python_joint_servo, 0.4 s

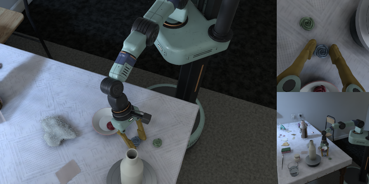R joints -36 81 35 31 61 89, 357 340 18, -18 43 -88, 93 38 0, 33. Torso joints 660. Camera 564 754 950, -26 -52 -82, -91 42 2
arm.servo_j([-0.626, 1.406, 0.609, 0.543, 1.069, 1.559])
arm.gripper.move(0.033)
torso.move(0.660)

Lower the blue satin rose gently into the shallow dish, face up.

arm.servo_j([-0.627, 1.399, 0.625, 0.545, 1.060, 1.555])
arm.gripper.move(0.026)
